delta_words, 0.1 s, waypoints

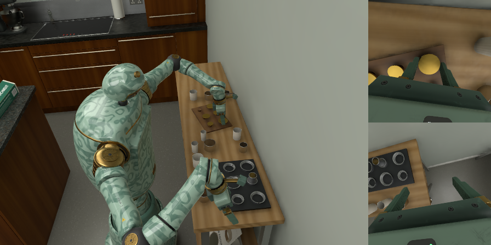R 112 844 593, 38 92 3, 8 0 -100, 110. L 166 997 1284, 16 99 -2, -11 0 -99, 53. Base. Camera 1028, -4 62 79, 100 6 0

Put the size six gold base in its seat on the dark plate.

R left 1 down 1 near 1 tipaway 0 L right 0 tipaway 0 close 10 B500499499
